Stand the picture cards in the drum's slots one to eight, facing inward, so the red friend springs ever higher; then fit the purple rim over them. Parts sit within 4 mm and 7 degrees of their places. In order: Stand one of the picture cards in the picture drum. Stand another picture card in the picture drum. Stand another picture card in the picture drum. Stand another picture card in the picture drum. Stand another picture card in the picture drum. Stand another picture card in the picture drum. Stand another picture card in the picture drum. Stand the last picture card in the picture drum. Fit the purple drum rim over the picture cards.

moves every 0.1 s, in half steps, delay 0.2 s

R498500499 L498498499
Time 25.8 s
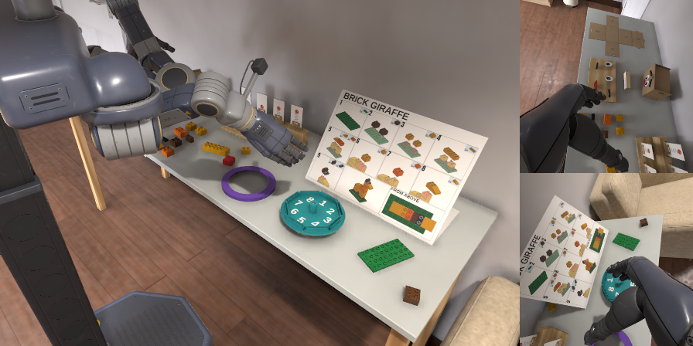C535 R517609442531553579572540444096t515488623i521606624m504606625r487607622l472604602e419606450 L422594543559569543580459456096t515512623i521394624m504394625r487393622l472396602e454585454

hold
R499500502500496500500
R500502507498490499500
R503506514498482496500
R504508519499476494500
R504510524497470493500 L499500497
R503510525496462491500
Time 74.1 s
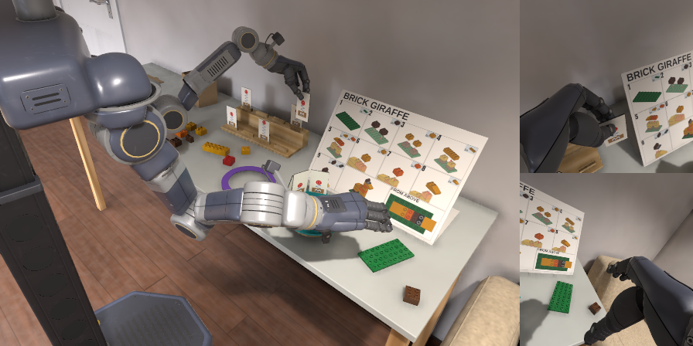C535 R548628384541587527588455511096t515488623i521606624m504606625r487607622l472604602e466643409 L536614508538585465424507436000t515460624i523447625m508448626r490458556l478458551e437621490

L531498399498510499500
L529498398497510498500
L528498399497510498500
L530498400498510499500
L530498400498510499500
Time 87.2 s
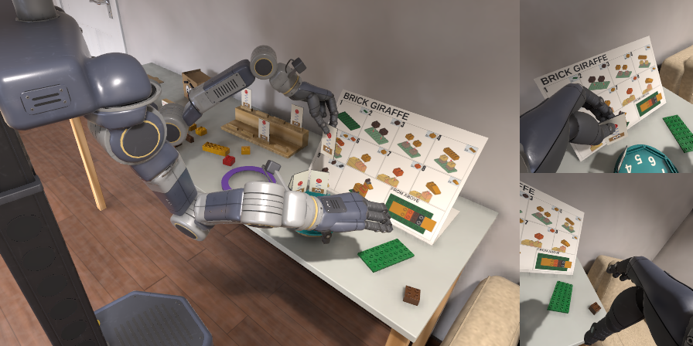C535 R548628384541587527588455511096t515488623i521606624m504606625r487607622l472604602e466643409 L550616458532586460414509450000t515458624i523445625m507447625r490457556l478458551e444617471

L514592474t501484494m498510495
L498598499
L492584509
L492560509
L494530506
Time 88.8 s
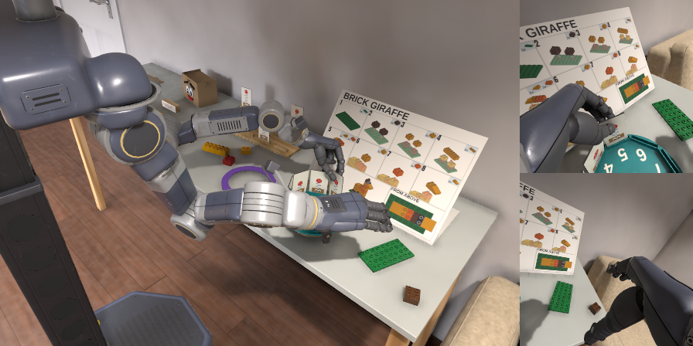C535 R548628384541587527588455511096t515488623i521606624m504606625r487607622l472604602e466643409 L553646453534584458411514456000t515459624i523445625m505448625r490457556l478458551e436626470

L492504502510480504500
L485502505508472503500
L480502509506466502500
L479500511504464500500t500484494m500509495
L477500509503464499500
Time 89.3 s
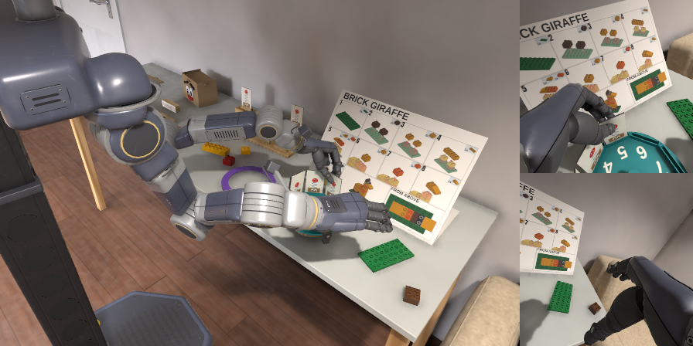C535 R548628384541587527588455511096t515488623i521606624m504606625r487607622l472604602e466643409 L551648454539588472422515439000t515459624i523445625m505447625r490457556l478458551e435627466

L476500508503464499500
L477500507503464499500
L477500507501462498500
L476500504501464498500
L477500502503468499500
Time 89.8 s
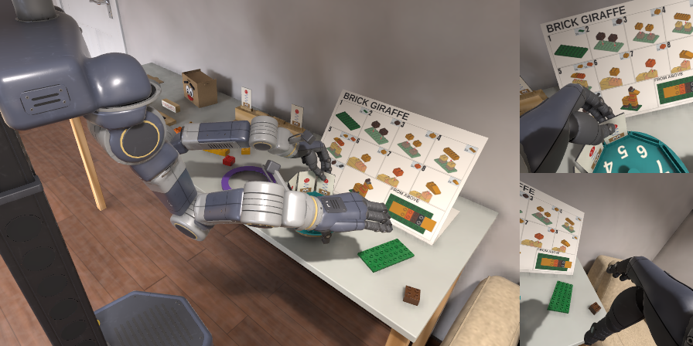C535 R548628384541587527588455511096t515488623i521606624m504606625r487607622l472604602e465643409 L546648457546588489448517416000t515459624i523445625m505447625r490457556l478458551e434628461

L480500502503472499500
L488498500503484499500
L496498500500494500500
hold
hold
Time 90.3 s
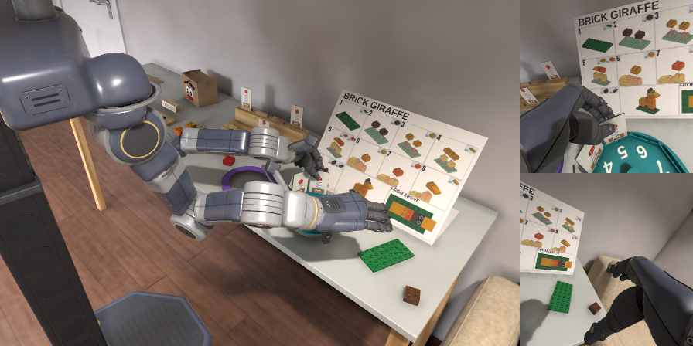C535 R548628384541587527588455511096t515488623i521606624m504606625r487607622l472604602e465643409 L542648457548588500466519408000t515459624i523446625m505447625r490457556l478458551e435626457

L497500501500498500500t500492498i499504499m500505498
L494500501500496500500t501500500i500500501m500501500
L493500500500496500500t500501500i500498500m500498500
L494496501500496500500t500502499i500497499m500497499
L497478501t499503499i500496499m500496499
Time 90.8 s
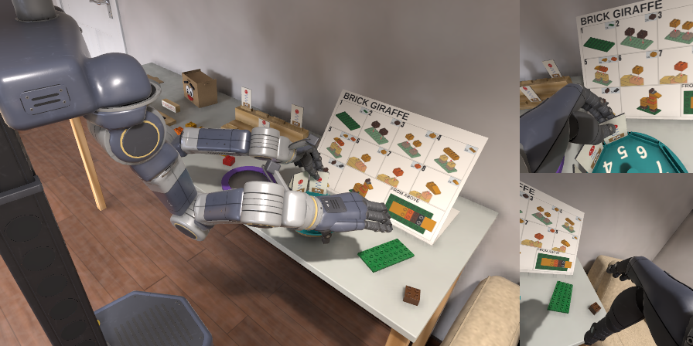C535 R548628384541587527588455511096t515488623i521606624m504606625r487607622l472604602e465643409 L542648457548588501468518407000t515461625i523445626m505446626r490457556l478458551e435626457

L498452503t500509500i500492500m500492500r500501502l500501501
L496426514500502500500t500509500m500492500r500503503l501503503
L494418532500504500500m501494500r500502506l501502505
L492442566497508501500r500501504
L491474596496512500500r500500503l500500502
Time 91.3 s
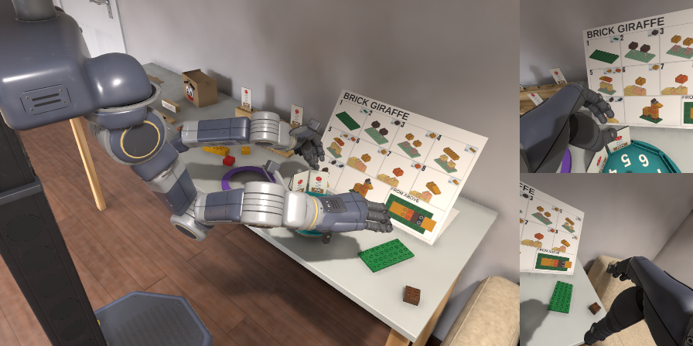C535 R548628384541587527588455511096t515488623i521606624m504606625r487607622l472604602e465643409 L541634461548588500468518407018t515470624i523436625m505437625r490460559l479461554e437623457

L489494611496512500500r500500502l500500502
R497498501 L489498611496512500500
L490500610497514501500r500500502
L488500609498514499500r500500502l500500502
L487500610497512498500
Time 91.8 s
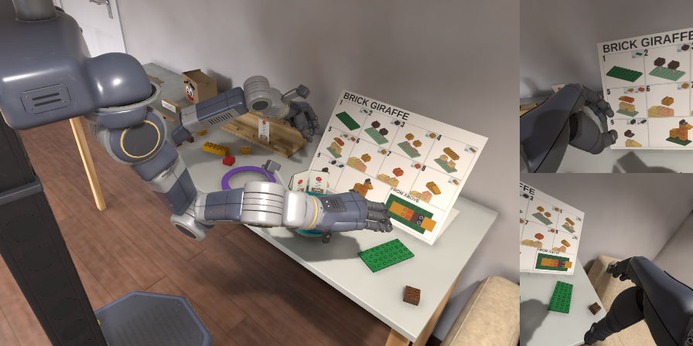C535 R548628384541587527588455511096t515488623i521606624m504606625r487607622l472604602e466643409 L539631489547588491457514411020t515470624i523436625m506436625r490460563l479461557e434628470

L489502611496512500500r500500502
L489502611496514500500l501500501
L489500611496514500500
L487500610498512499500
L488498609498512499500
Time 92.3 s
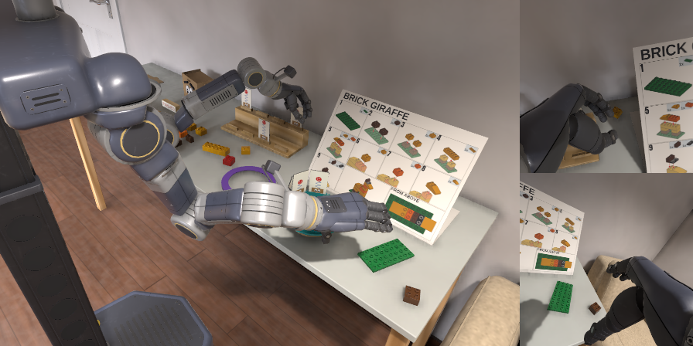C535 R548628384541587527588455511096t515488623i521606624m504606625r487607622l472604602e466643409 L537632519545587482446511417020t515471624i523436625m506436625r491460566l479461559e433628483

L490500607496512500500
L489500600496512500500
L492500580498510499500
L493498557500506500500
L494498529500504500500
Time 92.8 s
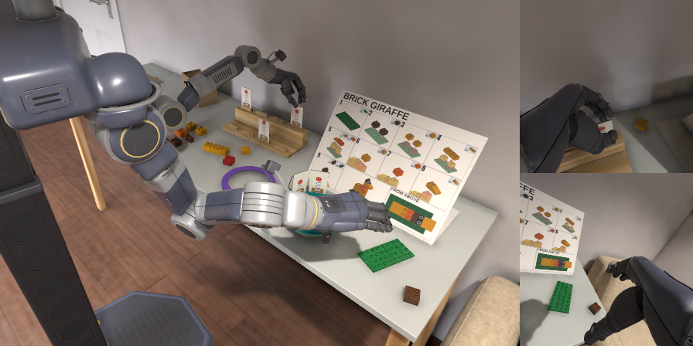C535 R548628384541587527588455511096t515488623i521606624m504606625r487607622l472604602e466643409 L535632545543587474437509423020t515471624i523436625m506436625r491460566l479461559e435620497

hold
hold
L498498499
L498502499t500496500i500504500m500504500
L498520499i500505500
L498538499t500496500i500505500m500504500
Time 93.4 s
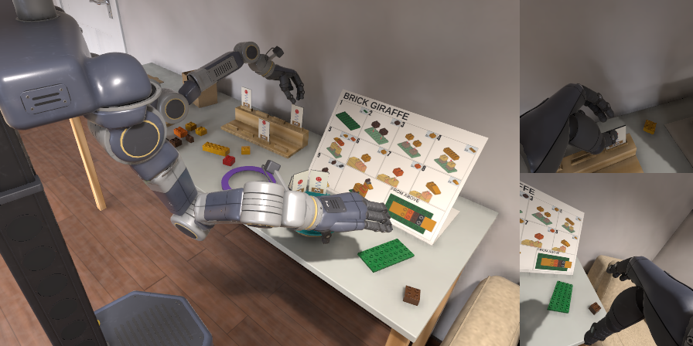C535 R548628384541587527588455511096t515488623i521606624m504606625r487607622l472604602e466643409 L534632549543587474435509424019t515470624i523436625m506436625r491460566l479461559e435618500

L498538499t500496500i500505500m500505500
L497530501t500496500i500505500
L497520501t500496500i500506500m500505500
L497512501t500496500i500506500m500505500
Lt500496500i500505500m500505500
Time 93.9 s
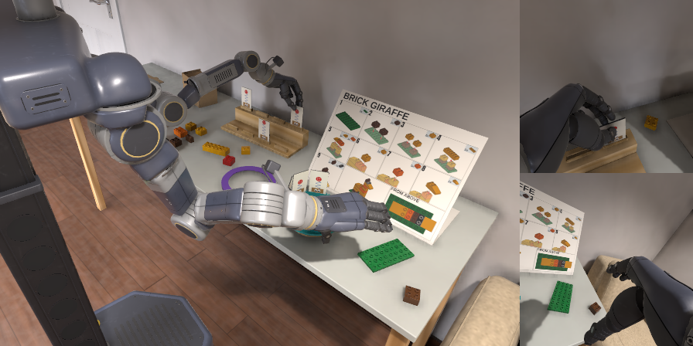C535 R548628384541587527588455511096t515488623i521606624m504606625r487607622l472604602e466643409 L535641549542587474435509424005t515464624i523444626m506443625r491460566l479461559e434620499

Lt500498500i500502499m500504500
Lt500494498i499504498m500501499
Lt501488495i498506497m499504497r500500497l500500498
Lt502483493i498509497m499506496l500500497
hold
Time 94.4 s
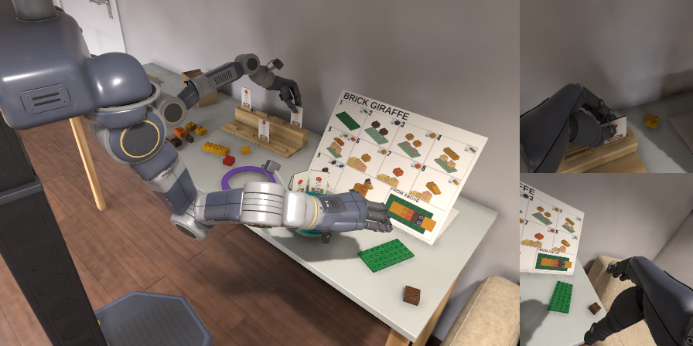C535 R548628384541587527588455511096t515488623i521606624m504606625r487607622l472604602e466643409 L535642549543587474436509424000t515462624i524447626m506447625r491460566l479461559e434620499

L498494499i498510496r499500497l501500497
L497476498
L498450496r500500497l501499498
L501424491r500499497l500500498
L502408482
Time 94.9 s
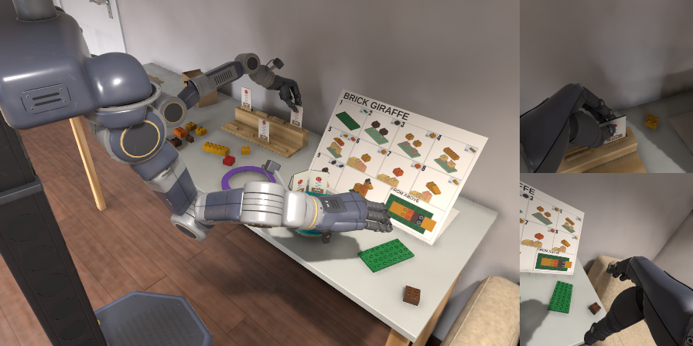C535 R548628384541587527588455511096t515488623i521606624m504606625r487607622l472604602e466643409 L535639549543587474436509424000t515461624i524448625m506448625r490460561l479461555e434619499

L503404464498504499500r500499497l500500498
L508410446498508499500
L513424428499510497500
L516440415499510497500r499499499l500499499
L517458405498510499500
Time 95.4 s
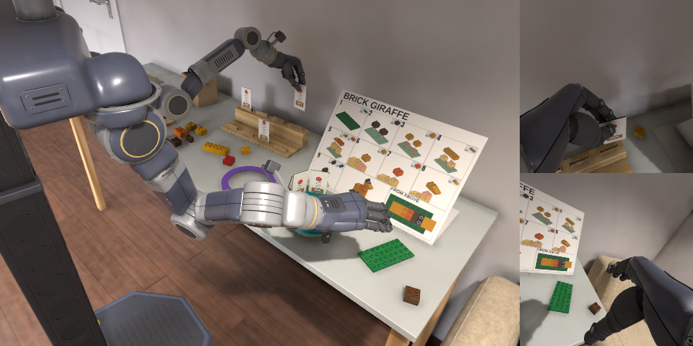C535 R548628384541587527588455511096t515488623i521606624m504606625r487607622l472604602e466643409 L536615540542586472433509426000t515461624i524449625m506448625r490459557l479460552e440613498

L518472400498512499500
L518486396497514498500r500499499l500499499
L518494396497514498500
L518498396498512496500
L518496396498512496500
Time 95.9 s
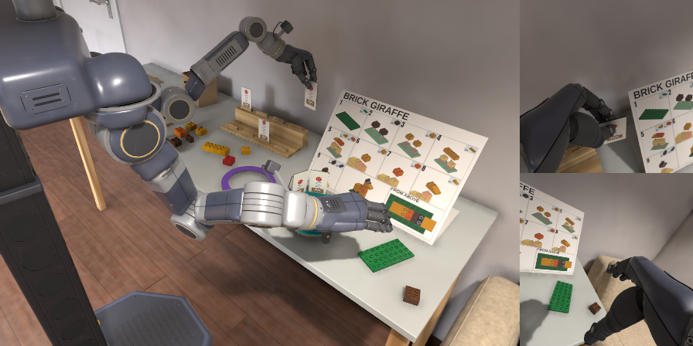C535 R548628384541587527588455511096t515488623i521606624m504606625r487607622l472604602e466643409 L542607513540585466426509434000t515461624i524449625m506448625r490458556l478459551e443614488

L518498396498512499500
L520498397498512499500
L520500397498512496500
L518500396498514496500
L518502396497514498500
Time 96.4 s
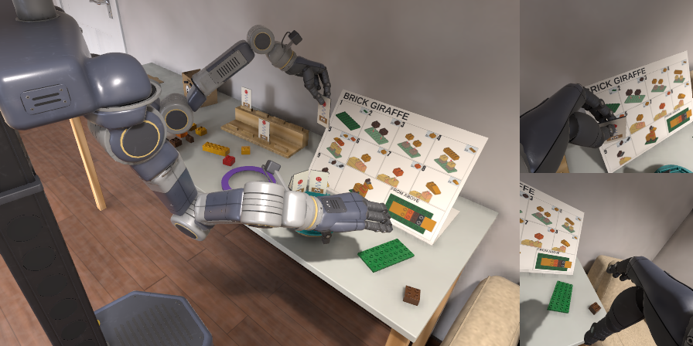C535 R548628384541587527588455511096t515488623i521606624m504606625r487607622l472604602e466643409 L548607484538583460419510442000t515461624i524449625m506448625r490457556l478459551e445615478

L519506399498512496500
L516526406499510497500
L513550419499510497500
L507578448
L500596477498504499500
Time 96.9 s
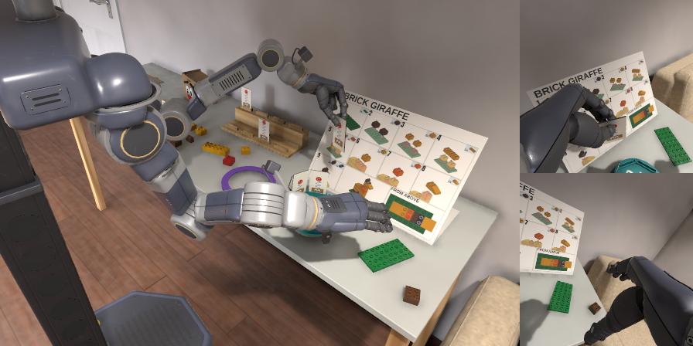C535 R548628384541587527588455511096t515488623i521606624m504606625r487607622l472604602e466643409 L553611457535582455413511452000t515461624i524449625m506448625r490457556l478459551e445615469

L499600494
L498596503
L496578507
L497556505
L496528502
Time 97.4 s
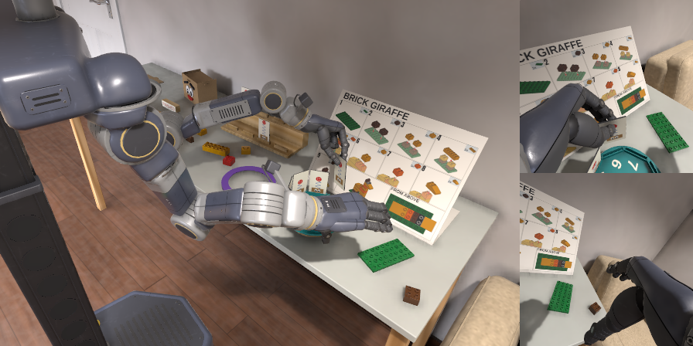C535 R548628384541587527588455511096t515488623i521606624m504606625r487607622l472604602e466643409 L554637452534582453412511454000t515461624i524449625m506448625r490457556l478459551e438624468

hold
hold
hold
hold
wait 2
L497496501
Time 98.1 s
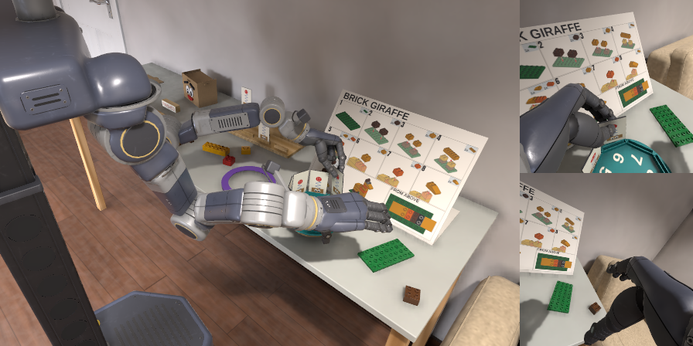C535 R548628384541587527588455511096t515488623i521606624m504606625r487607622l472604602e466643409 L554642452534582453412511454000t515461624i524449625m506448625r490457556l478459551e437625468

hold
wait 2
L494500501498490503500
L494502501496482507500
L496504500497488505500
L497506501499494502500
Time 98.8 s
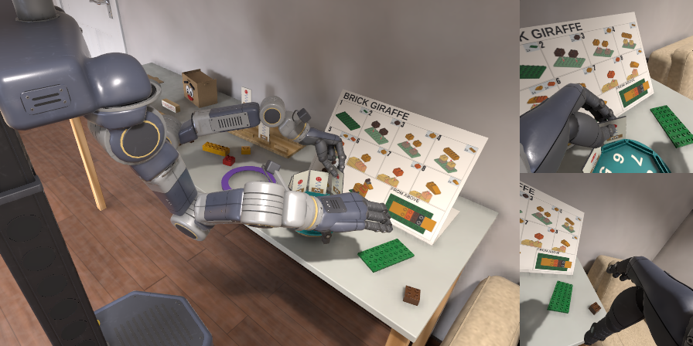C535 R548628384541587527588455511096t515488623i521606624m504606625r487607622l472604602e466643409 L554642452535582454414509450000t515461624i524449625m506448625r490457556l478459551e437625467

L493510503500494500500
L492512505500492500500
L494512501502492501500
L496510500505492503500
L494508498508486503500
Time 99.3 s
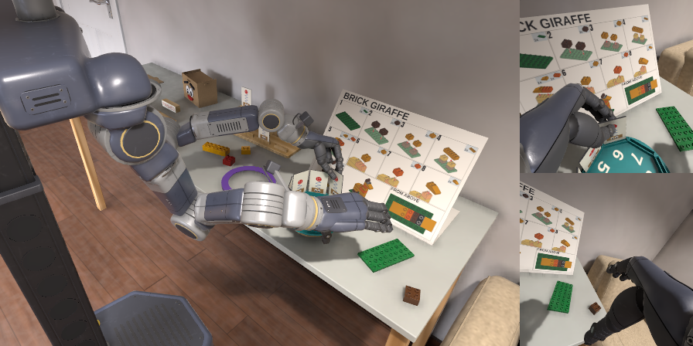C535 R548628384541587527588455511096t515488623i521606624m504606625r487607622l472604602e466643409 L553645453537582456418507443000t515461624i524449625m506448625r490457556l478459551e436626466

L490504501510480504500
L486502503508474505500
L483500508506468502500
L479498508504464500500
L477498509503464499500
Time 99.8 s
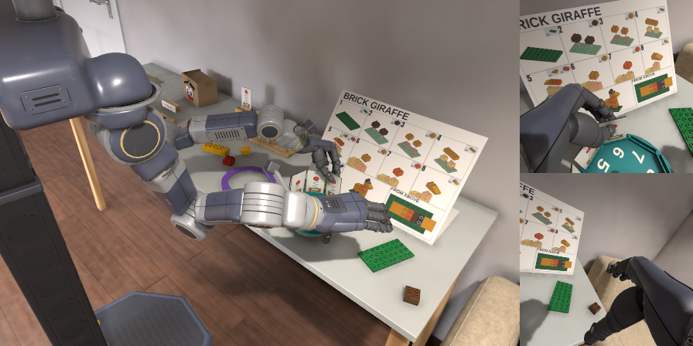C535 R548628384541587527588455511096t515488623i521606624m504606625r487607622l472604602e466643409 L552647454541586469429508430000t515461624i524449625m506447625r490457556l478459551e435626462

L477498509501464498500
L476500508501464498500
L475500506503464499500
L477498502503464499500
L478496501503468499500
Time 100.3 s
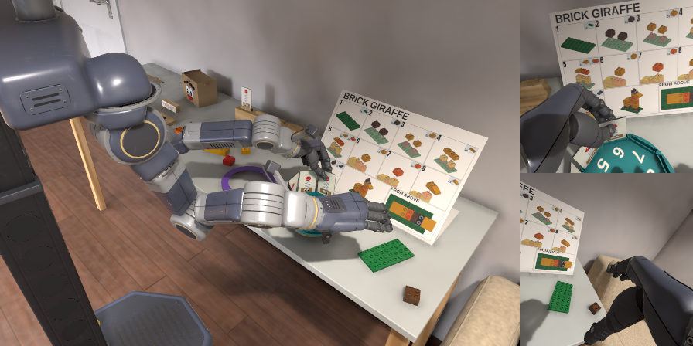C535 R548628384541587527588455511096t515488623i521606624m504606625r487607622l472604602e466643409 L546647457549586486457510410000t515461624i524449625m506447625r490457556l478459551e435626457

L481498500503474499500
L487498501501484498500
hold
hold
hold
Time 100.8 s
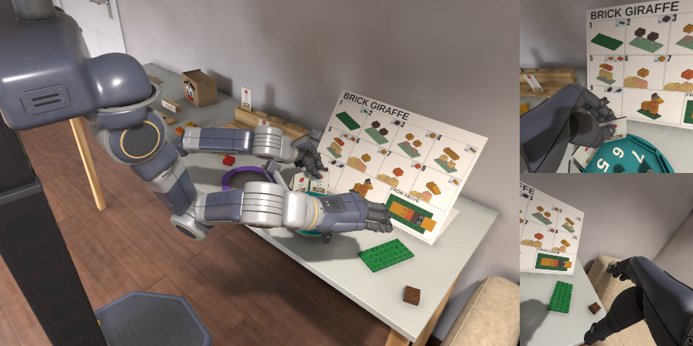C535 R548628384541587527588455511096t515488623i521606624m504606625r487607622l472604602e466643409 L542647458552585500479513403000t515461624i524449625m506447625r490457556l478459551e436624454

hold
hold
L497500501
hold
L497500501
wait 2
L496498500500498500500t501488496i498507497m500505497
